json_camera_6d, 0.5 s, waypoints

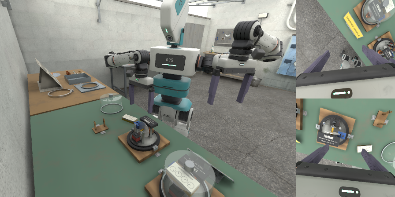R -41 42 742, -4 92 40, -73 -30 61, 128. L 321 8 567, -4 91 41, -98 4 -18, 128. Base. Camera 1363, 3 -91 -41
{"right": {"position": [-0.041, 0.042, 0.742], "rotation": [-0.681, 0.271, -0.681, -0.732, -0.297, 0.614], "gripper": 0.128}, "left": {"position": [0.321, 0.008, 0.567], "rotation": [0.186, 0.408, -0.894, -0.982, 0.044, -0.185], "gripper": 0.128}, "base": [0.000, 0.000, 0.000]}

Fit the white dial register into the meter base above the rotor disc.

{"right": {"position": [-0.101, 0.055, 0.845], "rotation": [-0.534, 0.329, -0.779, -0.844, -0.249, 0.474], "gripper": 0.128}, "left": {"position": [0.321, 0.008, 0.567], "rotation": [0.187, 0.408, -0.894, -0.982, 0.044, -0.185], "gripper": 0.128}, "base": [0.000, 0.000, 0.000]}
